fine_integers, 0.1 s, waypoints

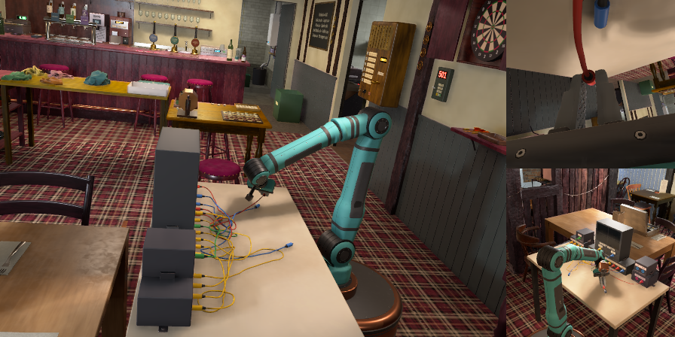R 404 -101 72, -46 -59 -67, 79 -61 0, 12. Camera 1056 1527 767, -32 -89 -32, -95 30 12
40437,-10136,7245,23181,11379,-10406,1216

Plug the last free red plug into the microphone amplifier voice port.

43472,-11830,7378,19673,15074,-8880,25
